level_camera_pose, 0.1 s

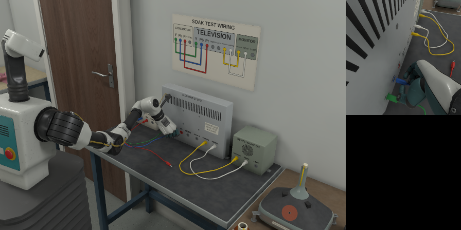R -7 868 1538, 9 82 56, 71 34 -61, 10, tips 17 29 106, 18 65 108, 6 44 74, -10 40 66, -22 39 59. Base. Camera 1703, 0 44 90, 100 0 0
R498717635509582556571534439010t500500500i500500500m500500500r500500500l500500500 B500500500

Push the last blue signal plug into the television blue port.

hold
